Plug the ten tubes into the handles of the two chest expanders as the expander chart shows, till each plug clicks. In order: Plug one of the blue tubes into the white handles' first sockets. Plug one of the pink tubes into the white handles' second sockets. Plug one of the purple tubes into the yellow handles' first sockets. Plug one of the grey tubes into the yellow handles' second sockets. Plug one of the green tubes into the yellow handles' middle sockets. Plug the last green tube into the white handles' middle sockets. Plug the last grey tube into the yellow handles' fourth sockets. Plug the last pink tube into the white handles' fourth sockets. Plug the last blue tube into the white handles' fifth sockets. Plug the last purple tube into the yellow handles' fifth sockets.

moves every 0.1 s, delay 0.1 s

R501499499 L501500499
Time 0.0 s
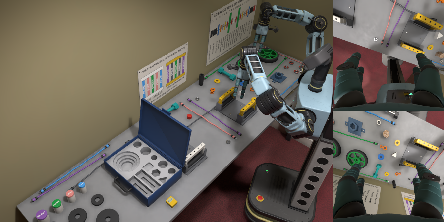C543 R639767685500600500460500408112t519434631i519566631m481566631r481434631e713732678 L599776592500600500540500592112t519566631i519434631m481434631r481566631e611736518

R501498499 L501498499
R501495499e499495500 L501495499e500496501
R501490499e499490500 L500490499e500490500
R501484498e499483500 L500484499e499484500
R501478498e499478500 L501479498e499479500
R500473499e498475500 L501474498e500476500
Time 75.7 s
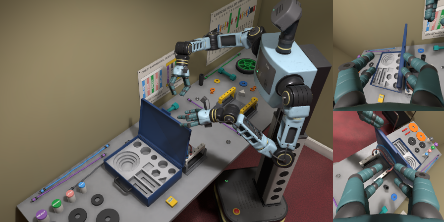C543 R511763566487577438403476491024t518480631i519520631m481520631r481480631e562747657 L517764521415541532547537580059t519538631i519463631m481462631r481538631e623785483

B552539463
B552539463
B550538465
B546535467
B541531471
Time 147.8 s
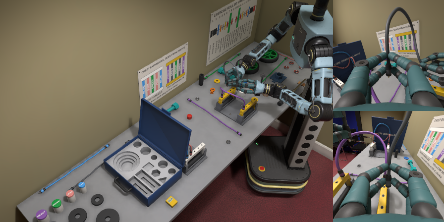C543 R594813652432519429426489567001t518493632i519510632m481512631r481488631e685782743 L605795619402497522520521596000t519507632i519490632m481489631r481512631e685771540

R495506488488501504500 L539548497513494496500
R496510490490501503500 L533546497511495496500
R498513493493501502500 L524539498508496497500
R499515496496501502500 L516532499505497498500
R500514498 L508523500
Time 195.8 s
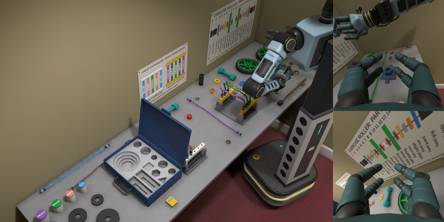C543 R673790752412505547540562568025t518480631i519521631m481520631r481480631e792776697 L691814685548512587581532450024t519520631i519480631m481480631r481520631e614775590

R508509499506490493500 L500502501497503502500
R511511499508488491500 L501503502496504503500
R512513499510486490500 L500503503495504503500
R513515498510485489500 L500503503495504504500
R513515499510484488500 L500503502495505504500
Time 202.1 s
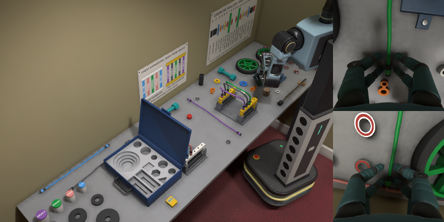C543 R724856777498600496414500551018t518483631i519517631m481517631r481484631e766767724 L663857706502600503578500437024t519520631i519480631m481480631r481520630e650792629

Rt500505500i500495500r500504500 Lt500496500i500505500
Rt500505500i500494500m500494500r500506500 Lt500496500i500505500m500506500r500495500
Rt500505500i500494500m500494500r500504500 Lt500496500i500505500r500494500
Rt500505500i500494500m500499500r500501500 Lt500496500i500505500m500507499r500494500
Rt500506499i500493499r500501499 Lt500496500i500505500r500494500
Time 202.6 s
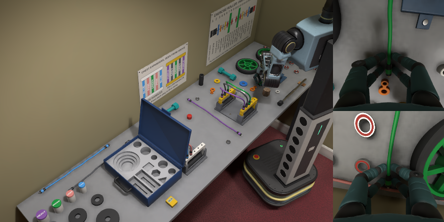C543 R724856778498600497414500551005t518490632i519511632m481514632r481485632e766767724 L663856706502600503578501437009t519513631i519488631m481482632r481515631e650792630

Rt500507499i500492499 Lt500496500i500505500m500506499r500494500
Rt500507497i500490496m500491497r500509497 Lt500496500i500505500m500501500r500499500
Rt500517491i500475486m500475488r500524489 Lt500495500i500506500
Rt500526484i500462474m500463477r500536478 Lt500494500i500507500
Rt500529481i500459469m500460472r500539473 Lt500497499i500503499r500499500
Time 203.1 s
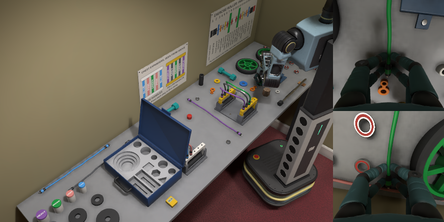C543 R724856777498600496414500551002t518491632i519509632m481512631r481487631e766767724 L663856706502600503578500437004t519511632i519491633m481485631r481513631e650792630

Lt500487493i500519490m500517493r500483493
Lt500477487i500533479m500531483r500469483
Lt500470481i500541468m500539473r500461472
Li500540469m500538474r500461473
hold
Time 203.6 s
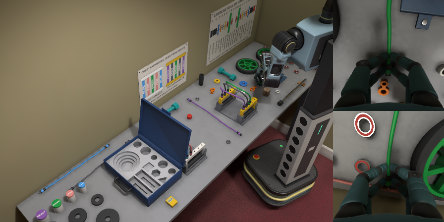C543 R724856777498600496414500551002t518491632i519509632m481512631r481488631e766767724 L663857706503600503578500437001t519510632i519493632m481487630r481511631e650792629

hold
R500497499 L499497499
R500491499 L499491499
R500480499 L499480499501500500500
R500470499500501501500e518488504 L500471498502500499500
R499466498501502503500 L502466498503501498500
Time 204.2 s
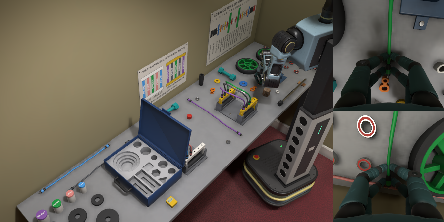C543 R724852778498600496414500551002t518491632i519509632m481512631r481488631e768767724 L663852706503600504578500437001t519510632i519493632m481487630r481511631e650792629

R497468497502504505500 L505465499506502496500
R492476496503507508500 L509470502509504494500
R489484494503510510500 L513477504513505492500
R486491493504512512500 L516482506515506491500
R485494492505513513500 L518485507517506490500
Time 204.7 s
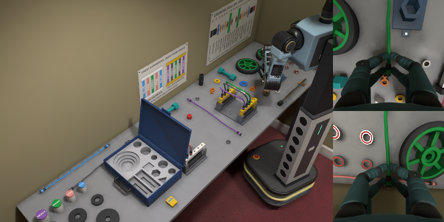C543 R721841777487599501420490559001t518491632i519509632m481512631r481488631e778763724 L667839708511598516575503433001t519510632i519493632m481487630r481511631e650792624

R485495491506513514500 L519486507518506489500
R485496491505513514500 L518487507518506488500
R485496491505513514500 L518487507518507488500
R484497491505513514500 L518487508518507489500
R484496492506513514500 L518487507518506489500
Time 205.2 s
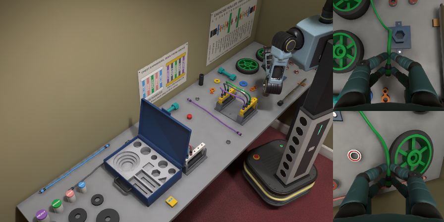C543 R714840773469594513438470572001t518491632i519509632m481512631r481488631e785764719 L676833712529587539569510428001t519510632i519493632m481487630r481511631e649792615

R484496491506513515500 L519487507518506489500
R484496491506513515500 L519487507518507488500
R485497491506513514500 L519487507518507488500
R485496491505513514500 L517486507518506489500
R487495491505512515500 L514483506518505489500
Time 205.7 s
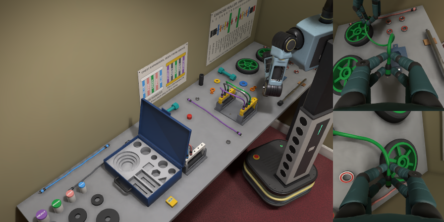C543 R707838770454584528462452579001t518492632i519509632m481512631r481488631e791766713 L685827716547568557564519425001t519510632i519493632m481487630r481511631e648792610

R491491493506510516500 L509475504517503489500
R496487494506508517500 L502466501516501489500
R501482496506506519500 L494456498514499490500
R506479497506505520500 L488448496513498490500
R508477498506504521500 L485443495512497490500
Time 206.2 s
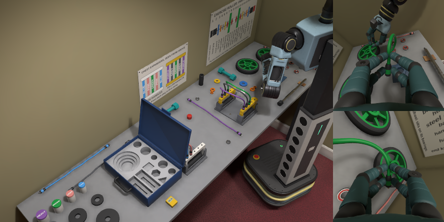C543 R704833768439567541487440579001t518492632i519509632m481512631r481488631e796768705 L687813718556545569565527429001t519510632i519493632m481487630r481511631e643791605

R510477499506504521500 L484441494511496490500
R509476499506503521500 L484440494511495490500
R510476500507503520500 L483441495511495490500
R509478499506503519500 L484445495511496491500
R508481499505503517500 L486452495510497492500
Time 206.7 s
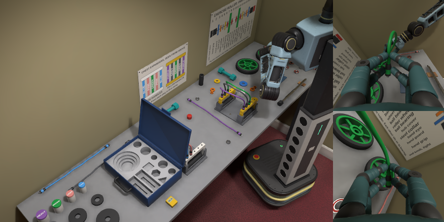C543 R708822768424542549511433574001t518492632i519509632m481512631r481488631e803763700 L680787716557524579574528438001t519510632i519493632m481487630r481511631e640789599

R506485500504502513500 L490463496508497494500
R504490500503502509500 L493475497505498496500
L496486498
R501498499
hold
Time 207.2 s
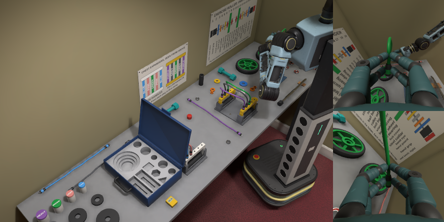C543 R710817769420527553524433570001t518492632i519509632m481512631r481488631e805762699 L676774715555514582577528443001t519510632i519493632m481487630r481511631e638788597

hold
hold
B500503504
B500510518
B500519536
B500527550
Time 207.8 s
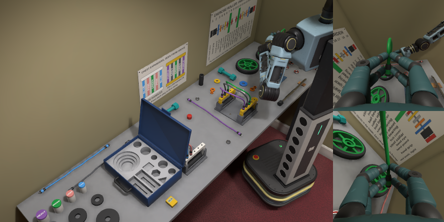C543 R709817769419527552523433571001t518492632i519509632m481512631r481488631e802762700 L675773715554514583578528444001t519510632i519493632m481487630r481511631e637788595

L495499496501500499500 B501531557
B501530555
B500524545
B500516529
L506499501
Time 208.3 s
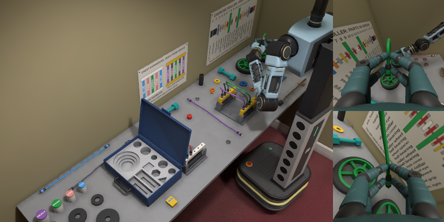C543 R665816757410528535508433574001t518492632i519509632m481512631r481488631e774762709 L643773697537513592588528461001t519510632i519493632m481487630r481511631e632788574

B500500502
B500500501
B500501502
B500502503
B500503505
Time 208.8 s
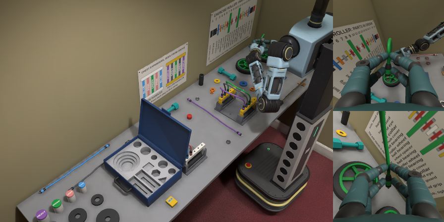C543 R662817756409527533507433574001t518492632i519509632m481512631r481488631e771762710 L642773696534513593589528463001t519510632i519493632m481487630r481511631e632788572

B500504506
B500504507
B500504508
R500499499 B500504509
B500505510
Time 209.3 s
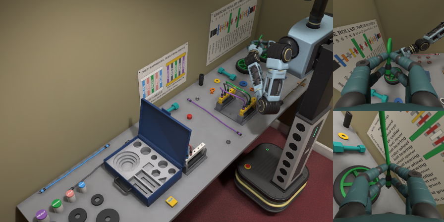C543 R657817754409527531505433574001t518492632i519509632m481512631r481488631e767762711 L638773693532513594590528466001t519510632i519493632m481487630r481511631e632788569

B501506511
B501506511
B500506512
B500507513
B500508514
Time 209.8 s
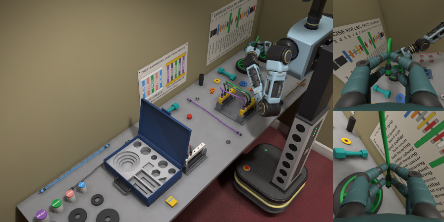C543 R649817750408527527502433574001t518492632i519509632m481512631r481488631e761762712 L632773689528513595591528469001t519510632i519493632m481487630r481511631e632788565

B500508514
B500508515
B501508516
B501509516
B500509516
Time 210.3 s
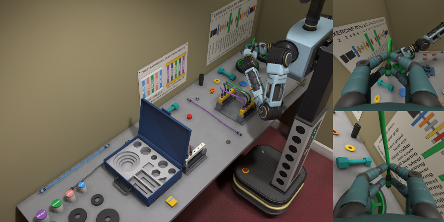C543 R639817745406527522498433574001t518492632i519509632m481512631r481488631e752762712 L626773683523513596592528474001t519510632i519493632m481487630r481511631e631788558

B500509517
B500509517
B500509517
B500509518
B501510518
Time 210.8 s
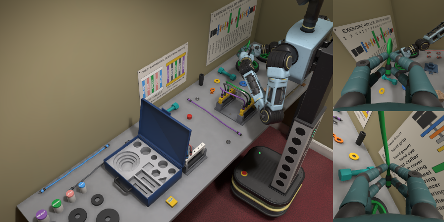C543 R628816738405527516493433574001t518492632i519509632m481512631r481488631e742762713 L618773675517513598594528480001t519510632i519493632m481487630r481511631e632788551

B501510518
B500510518
B500509518
B500509517
B500509517
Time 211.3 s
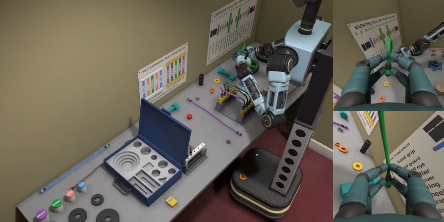C543 R614817729404527509488433573001t518492632i519509632m481512631r481488631e732762713 L610773666510513599595528487001t519510632i519493632m481487630r481511631e633788544

B500510517
B501509517
B501509517
B500509516
B500508516
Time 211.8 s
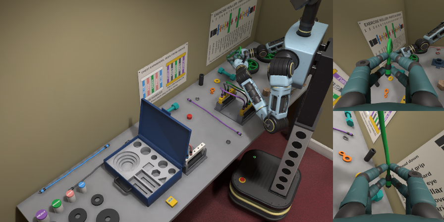C543 R604816721404527503483433572001t518492632i519509632m481512631r481488631e722762712 L603773657503513599596528493001t519510632i519493632m481487630r481511631e634788537

B500508515
B500508514
B500508514
B501507514
B501506512
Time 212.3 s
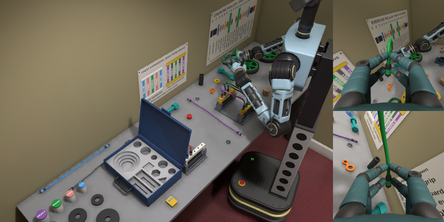C543 R596817713404527498479433571001t518492632i519508632m481512631r481488631e713762710 L598773650498513599596528498001t519510632i519493632m481487630r481511631e635788530

B500506511
B500506511
B500505510
B500505509
B500505508
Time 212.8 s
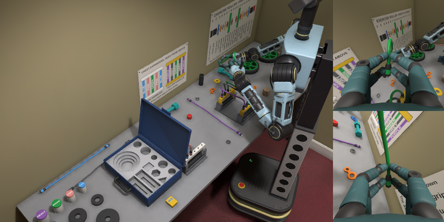C543 R588816706404527493476433570001t518492632i519508632m481512631r481488631e707762709 L594773643493513599596528503001t519510632i519493632m481487630r481511631e637788526

B500504507
B500503506
B501502505
B501502504
B500502503
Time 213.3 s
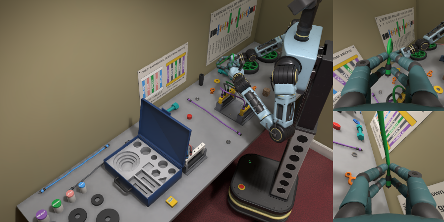C543 R585816702404527490474433569001t518492632i519508632m481512631r481488631e703762708 L592773639491513599596528505001t519510632i519493632m481487630r481511631e637788523

hold
B500500501
B502502505
B505506515
B510511527
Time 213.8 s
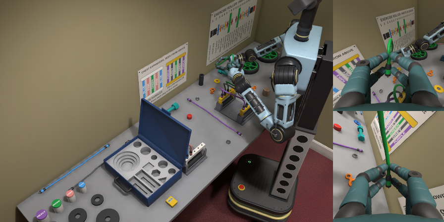C543 R583816700404527489473433569001t518492632i519508632m481512631r481488631e701762708 L591773637490513599596528506001t519510632i519493632m481487630r481511631e638788522

Ri500461470 B514517539
B518522550
B520525559
B523528566
B524531572
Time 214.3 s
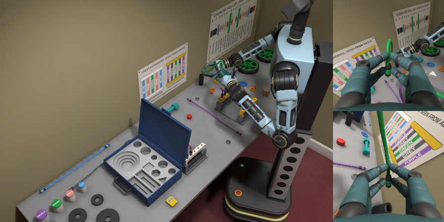C543 R556816679407527474463433564000t518492632i519508632m481512631r481488631e671762705 L574773618474513596593528522001t519510632i519493632m481487630r481511631e638788511

B525532575
B526532576
B526532575
B525531572
B523529567
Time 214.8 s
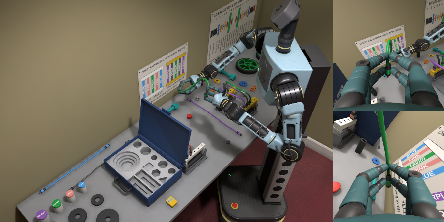C543 R518817631418527449446433551000t518492632i519508632m481512631r481488631e621762688 L552773578448513585584528547001t519510632i519493632m481487630r481511631e644788494

B520526560
B517522551
B514517540
B510512529
B506506517
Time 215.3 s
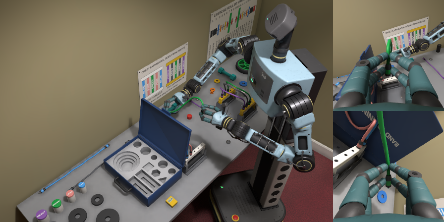C543 R499816588431527433437433538000t518492632i519508632m481512631r481488631e588762667 L544773543432513572572528564001t519510632i519493632m481487630r481511631e652788482

hold
hold
hold
hold
hold
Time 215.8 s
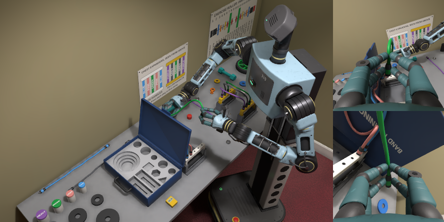C543 R497816583433527431435433537000t518492632i519508632m481512631r481488631e584762664 L544773540429513570570528566001t519510632i519493632m481487630r481511631e653788480

hold
hold
hold
R503499498498500499500 L502503499501498500500
R503499495496500498500 L501508498502496500500
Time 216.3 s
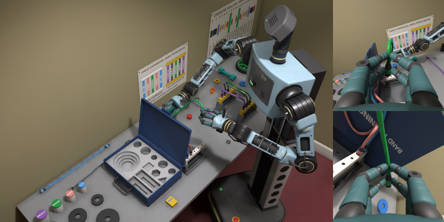C543 R497817583433527431435433536000t518492632i519508632m481512631r481488631e584762664 L543773539429513570570528566001t519510632i519493632m481487630r481511631e653788480

R505498491493499495500 L499516497504493500500
R507498487489499493500 L498524496506489500500
R509497483486498491500 L497531495508485499500
R510497480484498489500 L497536494509483499500
R511497479483498489500 L497539493509481499500
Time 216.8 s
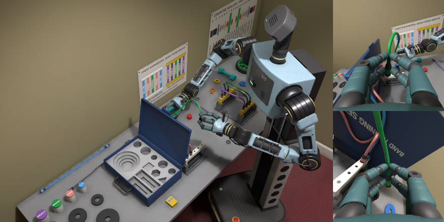C543 R499816579436524427430443544000t518492632i519508632m481512631r481488631e581761663 L542781538421509561561523576001t519510632i519493632m481487630r481511631e658787484

R511497478482498488500 L497541493509481499500
R511497478482498488500 L496541493509481499500
R511497478482498488500 L496541493509481499500
R511497477482498489500 L496541493509481499500
R510498478482498489500 L497540493509481499500
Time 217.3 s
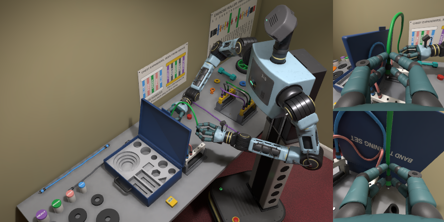C543 R503815571441516421421468553000t518492632i519508632m481512631r481488631e578763660 L540796535408503540540512591000t519509631i519493632m481487630r481511631e659786482

R509502481484498490500 L497539494508483499500
R508506484487498492500 L498536496507486499500
R506511489491499494500 L499531497505491500500t500472483
R505513493495499496500 L500526498503494500500
R503512496 L500519498
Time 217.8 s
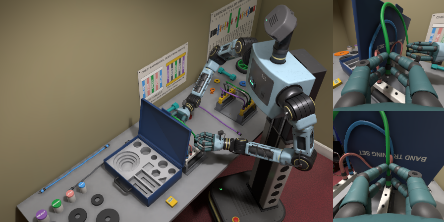C543 R507816562445504417417495555000t518492632i519508632m481512631r481488631e575768655 L538815532401500515515499599000t519509631i519493632m481487630r481511631e652789484

R502509499 L501512499
L501506500500500499500
R502502500
hold
R501500499
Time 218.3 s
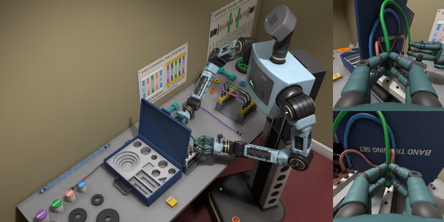C543 R508820561445504416416497555000t518492632i519508632m481512631r481488631e575769653 L537821532401500512512498599000t519509631i519493632m481487630r481511631e649790485

hold
hold
R500502499499500500500 L502502499501500503500
R500505499 L503505499501500505500
R500507499 L503507499501500505500
R500506499 L502507499
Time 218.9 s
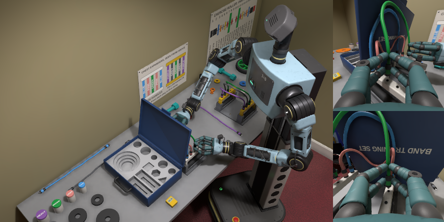C543 R508821561445504416416498555000t518492632i519508632m481512631r481488631e575770652 L538821532401498512512497599000t519509631i519493632m481487630r481511631e648790484

R501506499 L501506499
R501506500501500499500 L502506500
R501506501 L502506499
R502506501 L501506499500500499500
R502505500 L500505499
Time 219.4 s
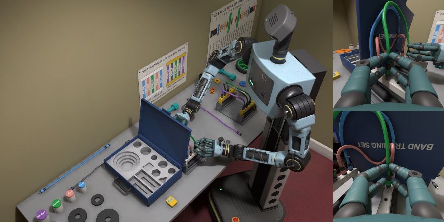C543 R507824561445504416416498555000t518492632i519508632m481512631r481488631e574771651 L538824532401495512512497599000t519509631i519493632m481487630r481511631e645790484

hold
R501504500
hold
hold
R501506500501500499500 L501505499
R501508501502500498500 L501507499500500498500
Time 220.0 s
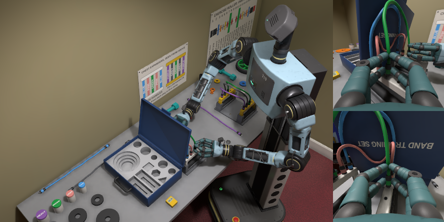C543 R508825561445504416416498555000t518492632i519508632m481512631r481488631e574772650 L538825532401495512512497599000t519509631i519493632m481487630r481511631e645791484

R501509501 L501509499
R501510501 L501509499
R501510500 L501509500
L501507499499500498500
hold
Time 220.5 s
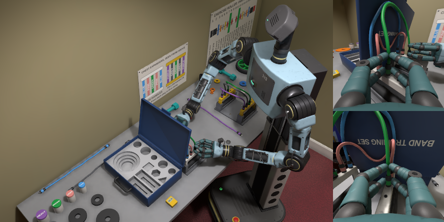C543 R508826561445504416416498555000t518492632i519508632m481512631r481488631e574772650 L538826532401495512512497599000t519509631i519493632m481488630r481511631e644791484

L501505499
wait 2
R501506500 L501504499
R501505500501500499500i500462471m500462473 L501503499500500499500i500539470m500537475r500463474
R501503500t501519488i500471481m500470482r500529483 L501502499t500481488i500529480m500528483r500471482
R500501499500500500500t500502496i500493494m500490495r500509495 L501501499500500500500t500497496i500507494m500509495r500491495
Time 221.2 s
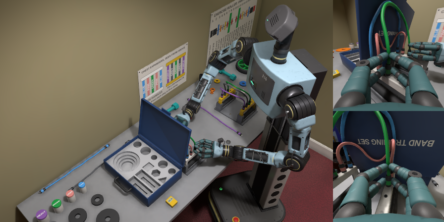C543 R508826561445504416416498555000t518492632i519508632m481512631r481488631e574772650 L538827532401495512512497599000t519509631i519492632m481488630r481511631e644791484

Rt500490499i500510499m500506499r500494499 L501500499t500509500i500490499m500494500r500507500
R501500499t500489500i500513500m500508500r500492500 Lt500511500i500487499m500492500r500509500
R502500500500500500500t501488501i500514501m500509500r500492500 L502499499500500500500t499512501i500486500m500492501r500509500
R503497502t500495501i500507501m500506501 L504498499t499505501i500493501m500495501r500505501
R507496506t500499500i500502500m500502500r500498500 L511497498i500498500m500499500r500501500
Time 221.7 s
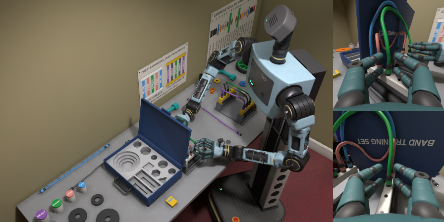C543 R508826561445504416416498555025t519479631i519520631m481520631r481480631e574772650 L538827531401495512512497599025t519521631i519480631m481480631r481520631e645791484

R511494512t500501500i500499500 L519496495t500499500i500501500
R516489518501499500500t500501500m500499500r500501500 L525495492m500501500
R520483521502498501500t500501500 L528494489499501499500
R522472521503496501500 L523495485498502497500
R522461519504493502500 L515495482496503496500
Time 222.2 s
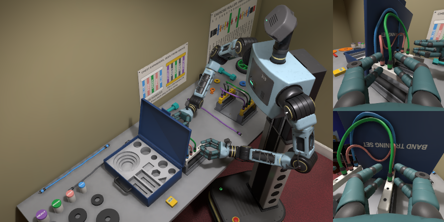C543 R513821568446506416416497554024t518480631i519520631m481520631r481480631e577767657 L547825529401497513513498599025t518520631i519480631m481480631r481520631e651788481

R521450515506491503500 L504496479495504495500
R520443511508489504500t500494500i500506500m500506500r500494500 L496497477495505494500t500506500i500494500m500493500r500506500
R518440505508489504500t500490500i500510500m500510500r500490500 L492497477494506493500t500518500i500482500m500482500r500518500
R517440499508489504500t500491500 L492497478494506493500
R513442489508489503500i500506500m500506500 L493497480495505493500r500512500
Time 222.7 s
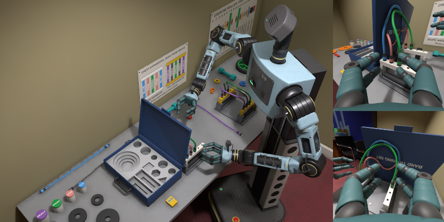C543 R521802574456512411410489543034t518475631i519525631m481525631r481475631e577744670 L548823521402506519519503598037t518527631i519474631m481474631r481526631e657784472

R508445479507490503500 L493497481495505494500e501493486
R503448468506491503500 L493497482496504495500t500501500
R501453461505492503500 L494498484496504495500
R499462465504494502500 L495498488497503496500
R498471473503495502500 L497499491497502497500
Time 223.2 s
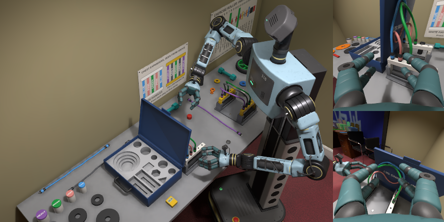C543 R525777562469522407406481527044t518470631i519530631m481530631r481470631e576730673 L544823512405518526528509596060t518538631i519462631m481462631r481538631e658781466

R498477480503497502500 L498499493498502498500
R499479481502497501500 L499499494498501498500
R499480481502497501500 L498499494499501498500
R499481481502497501500 L498499494499501498500
R499481482502497501500 L498499494498502498500
